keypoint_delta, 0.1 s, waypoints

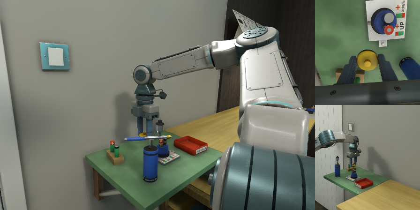R -42 256 653, 0 100 -1, 70 -1 -72, 39. Base. Camera 1174, 1 21 98, 100 -3 0

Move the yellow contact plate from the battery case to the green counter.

R470550499504500499496500505 B500500501
